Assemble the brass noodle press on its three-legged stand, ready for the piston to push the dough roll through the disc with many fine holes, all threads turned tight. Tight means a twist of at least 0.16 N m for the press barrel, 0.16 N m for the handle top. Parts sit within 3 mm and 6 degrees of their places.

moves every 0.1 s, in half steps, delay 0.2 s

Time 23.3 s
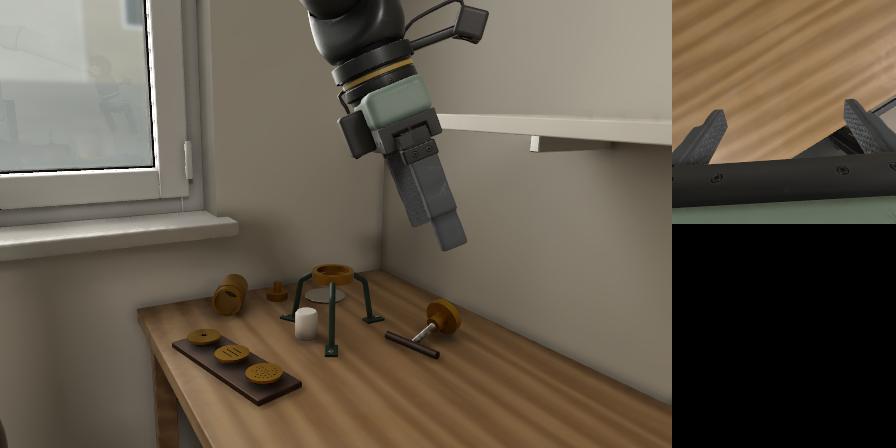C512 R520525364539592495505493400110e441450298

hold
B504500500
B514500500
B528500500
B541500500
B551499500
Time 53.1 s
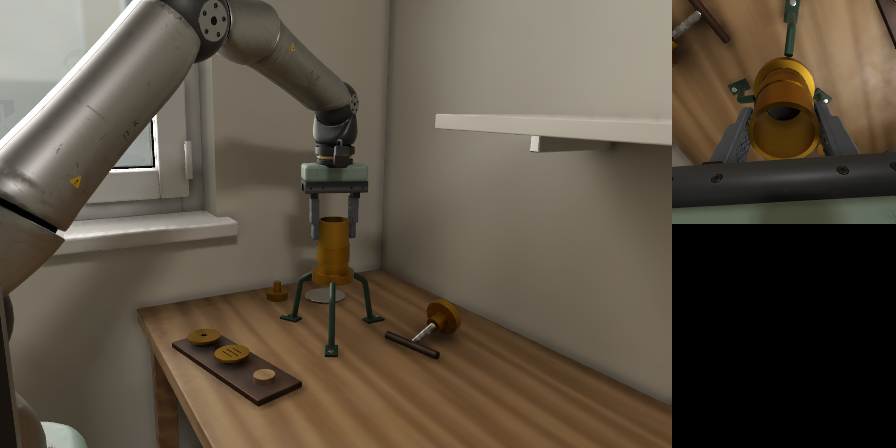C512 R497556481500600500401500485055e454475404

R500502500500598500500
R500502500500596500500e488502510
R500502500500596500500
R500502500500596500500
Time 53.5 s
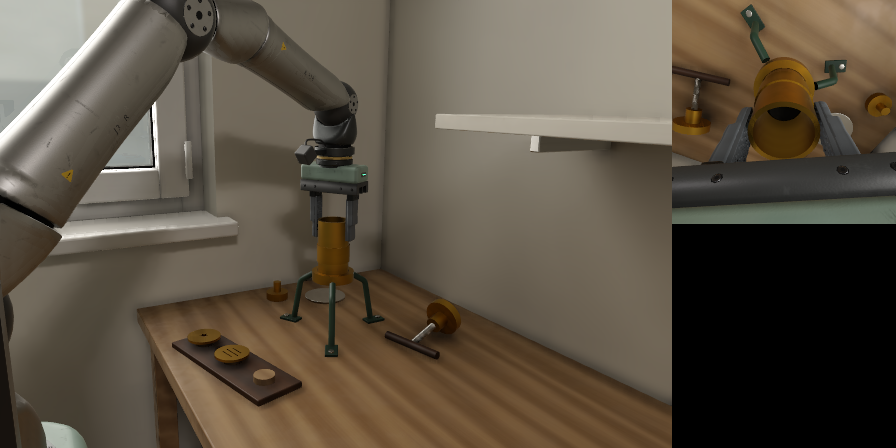C512 R497556481500600500416500554055e450475407

R500502500500596500500
R500502500500596500500
R500502500500598500500
R500502500500598500500
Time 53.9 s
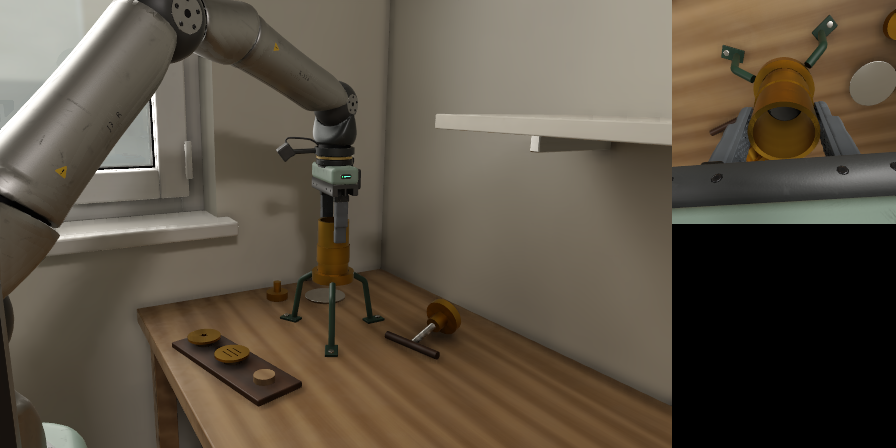C512 R497556481500600500465500594055e446475409

R500502500500596500500
R500502500500596500500
R500502500500596500500e488502508
R500502500500596500500
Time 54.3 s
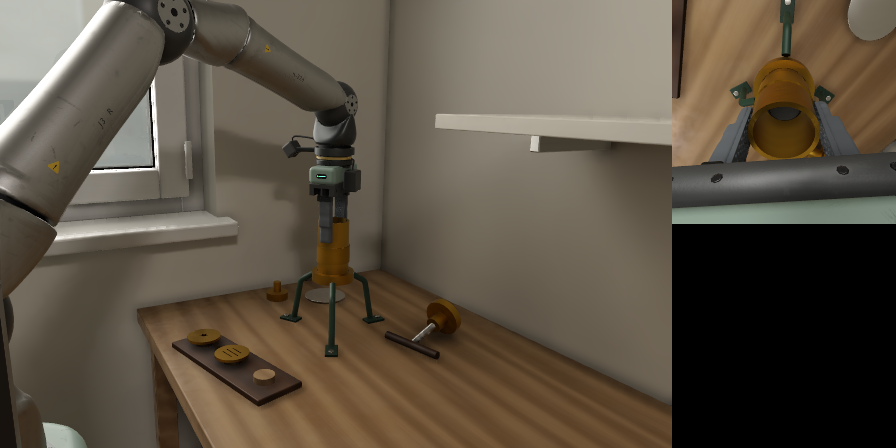C512 R497557481500600500545500589055e442475413

R500502500500596500500
R500502500500590500500
R500502500500556500500
R500500500500520500500
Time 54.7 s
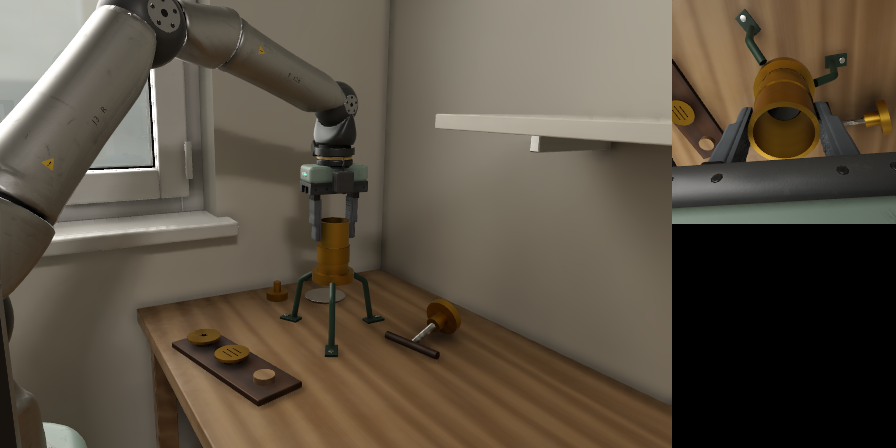C512 R497557481500600500593500536055e439476415

hold
hold
R500500500500490500510
R500500500500476500500
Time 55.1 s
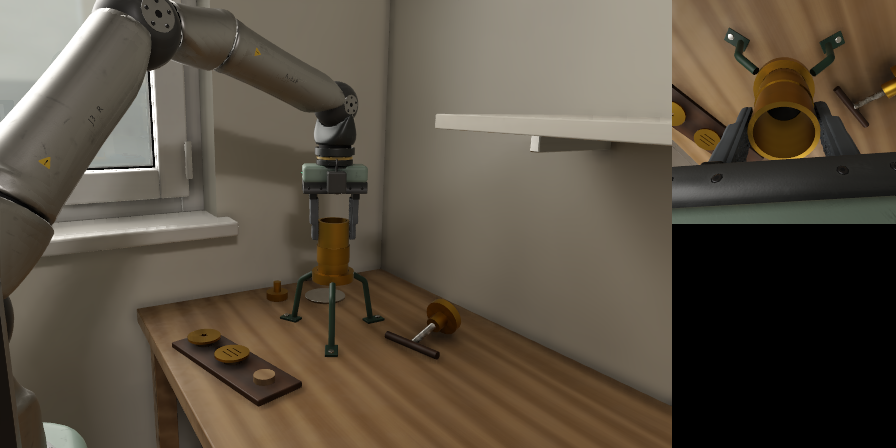C512 R497557481500600500599500511055e438477416

R500500500500444500500
R502500498500414500500
R500500500500400500500
R500500500500398500500
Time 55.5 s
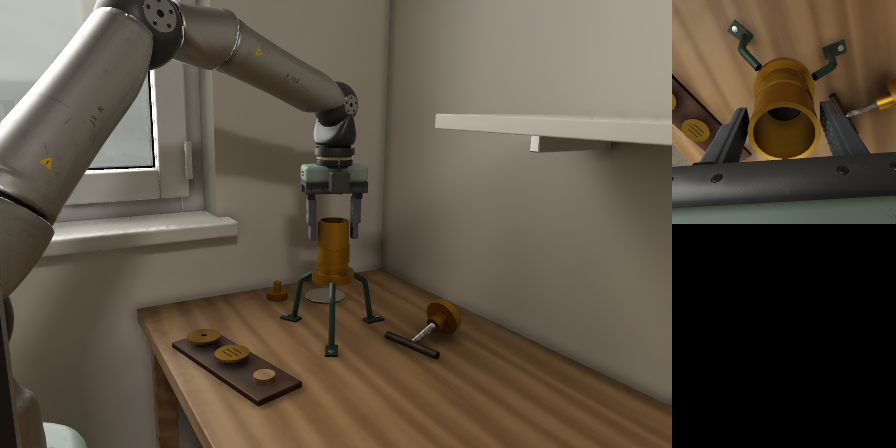C512 R497557481500600500595500533065e439476415

R500500500500396500500
R500500500500396500500
R500500500500398500500
R500500500500398502500e526498483
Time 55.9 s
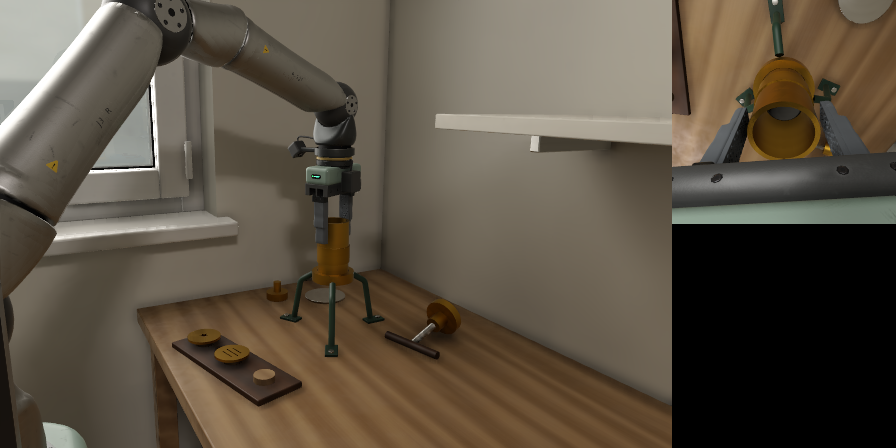C512 R497557481500600500545500589065e442475412

R500500500500398502500
R502500500500398500500
R498500500500398500500
R500500500500398500500
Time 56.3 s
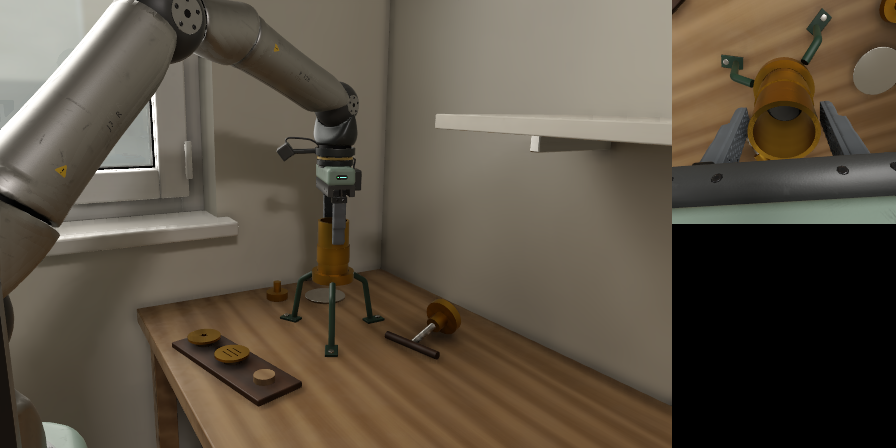C512 R497557481500600500478500598065e447475409

R500500500500396500500
R500500500500396500500
R500500500500398500500
R500502500500398500500
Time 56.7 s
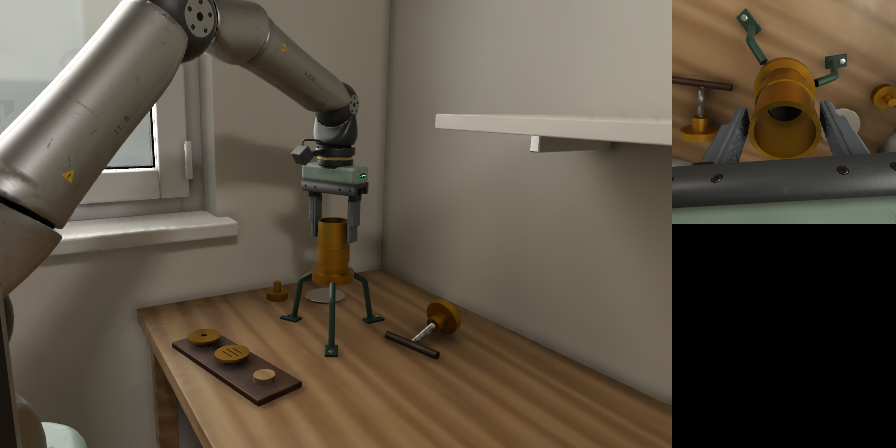C512 R497557481500600500411500546065e451475407

R500502500500396500500e524504484
R500500500500396500500
R500498500500398500500
R500500500500398500500
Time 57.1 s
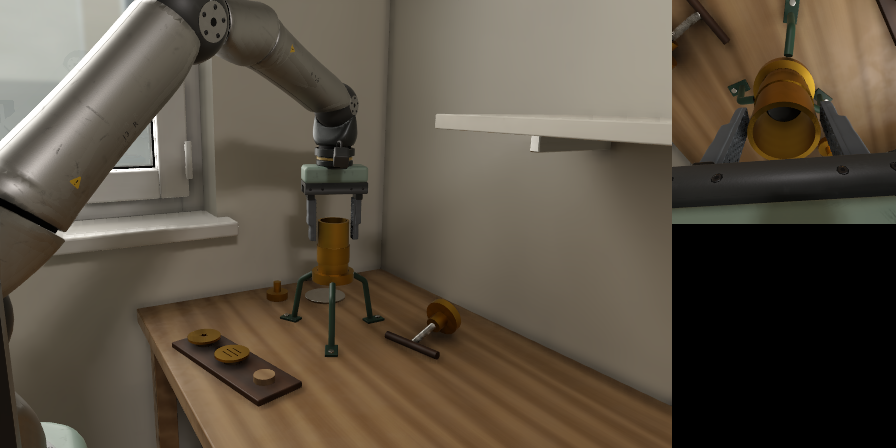C512 R497557481500600500405500469065e455476404

R500500500500398500500
R500500500500398500500
R500500500500398500500
R500500500500404500478e524510486
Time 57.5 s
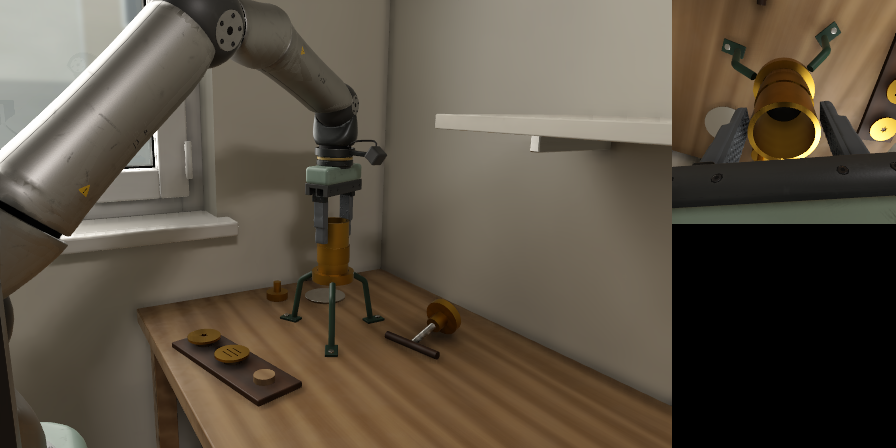C512 R497557481500600500454500411065e460477402

R500500500500436500500
R500500500500478500500
R500502500500534500500
R500502500500582500500
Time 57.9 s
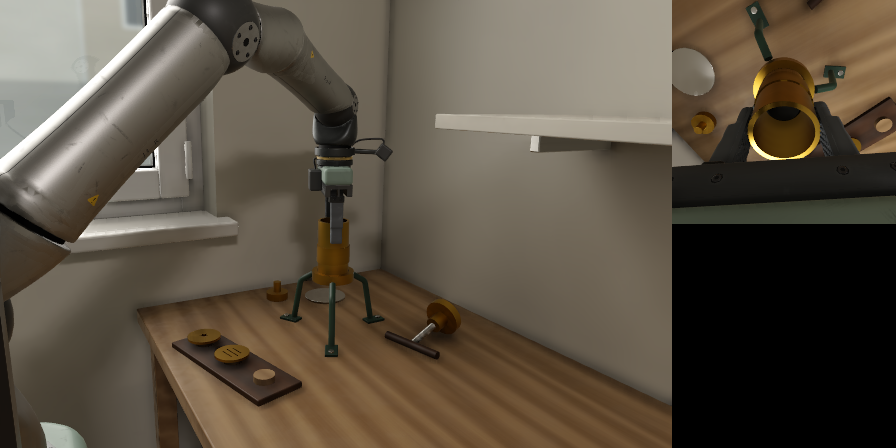C512 R497557481500600500518500402055e464478399

R500502500500602500500
R500502500500602500500
R500502500500602500500
R500502500500604500500
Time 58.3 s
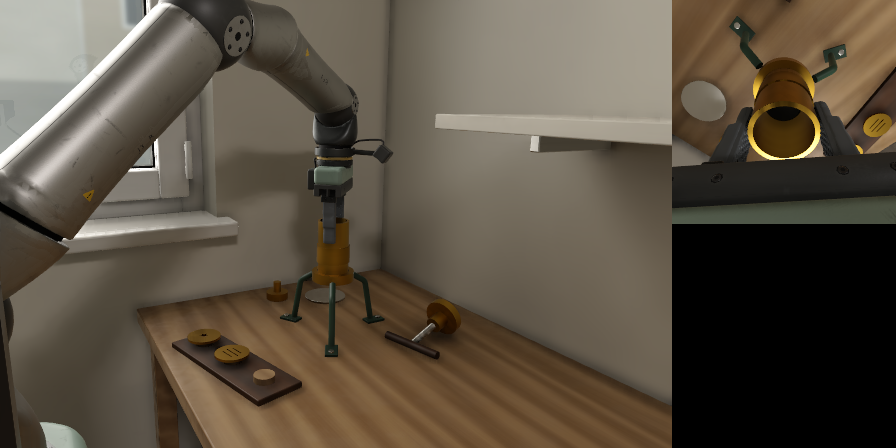C512 R497557481500600500470500405055e461477401

R500502500500604500500
R500502500500602500500
R500502500500602500500e486496508
R500502500500604500500
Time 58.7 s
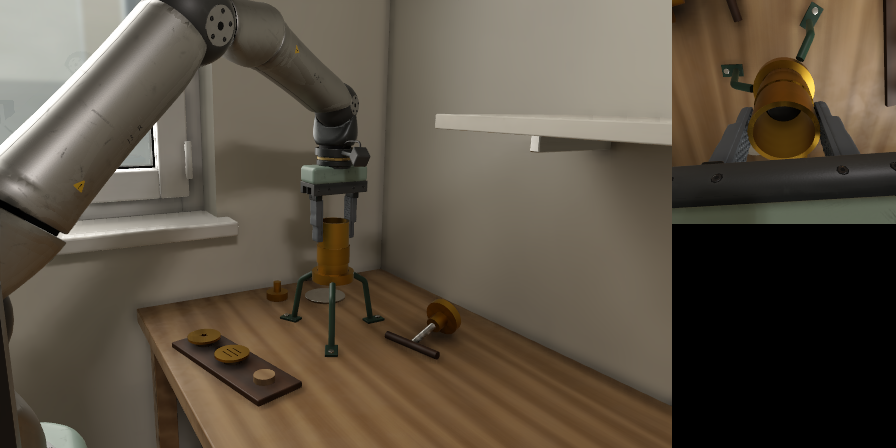C512 R497557481500600500411500454055e456476404

R500502500500604500500
R500502500500602500500
R500502500500602500500
R500502500500604500500
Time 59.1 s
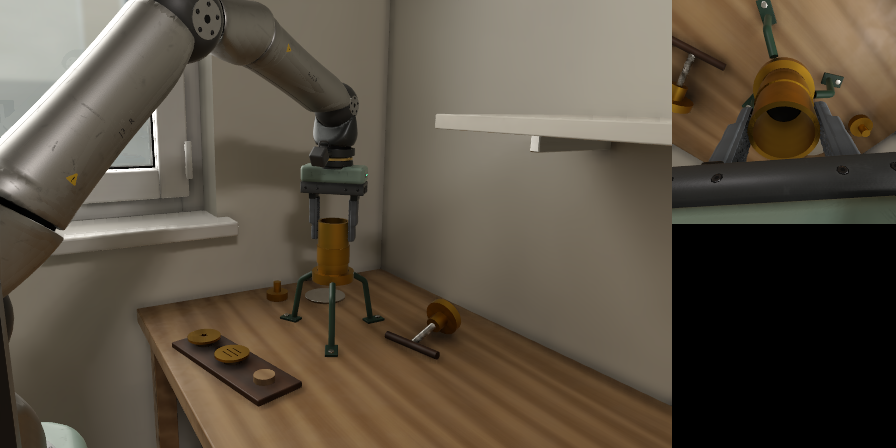C512 R497557481500600500405500530055e452475406

R500502500500602500500
R500502500500602500500
R500502500500602500500
R500502500500604500500e488502510
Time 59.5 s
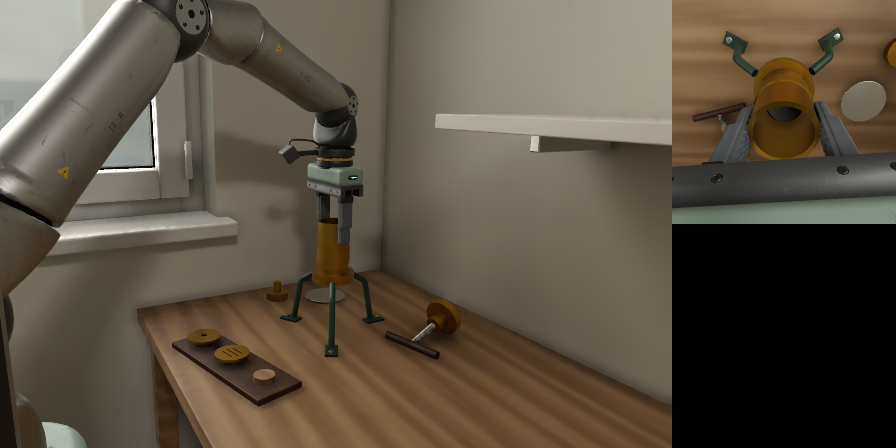C512 R497557481500600500453500588055e447475409

R500502500500604500500
R500502500500602500500
R500502500500602500500
R500502500500604500500
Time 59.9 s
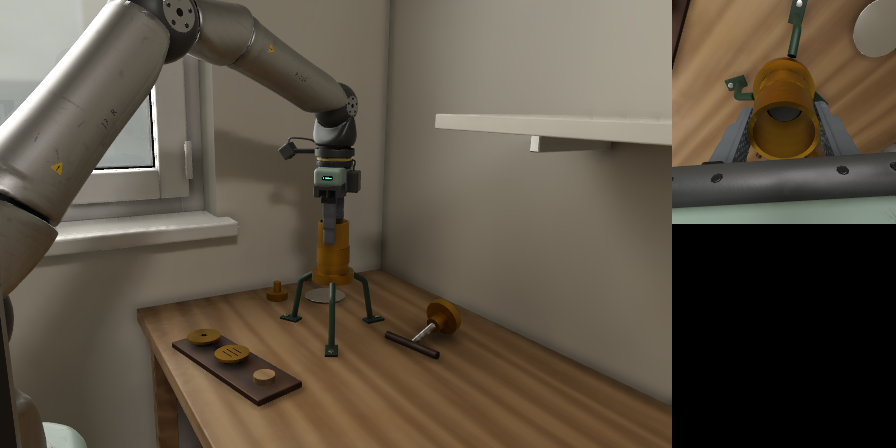C512 R497557481500600500530500596055e444475411

R500502500500604500500
R500502500500602500500
R500502500500602500500
R500502500500596500500
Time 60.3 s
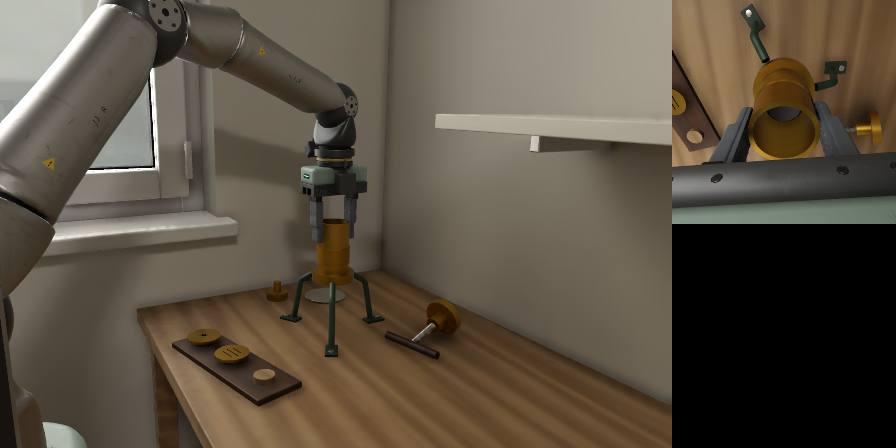C512 R497557481500600500588500547055e439476415

R500502500500560500500
R500500500500522500500
hold
hold
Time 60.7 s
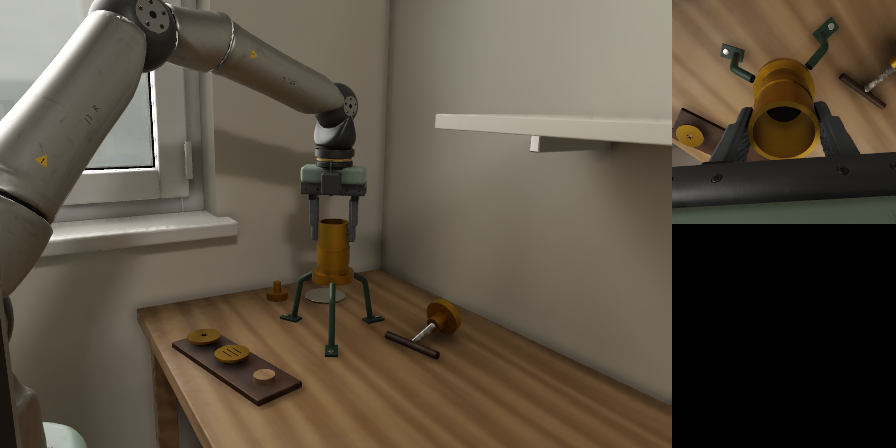C512 R497557481500600500599500484055e436477418

R500500500500490500511
R500500500500474500500
R500500500500442500500
R500500500500410500500
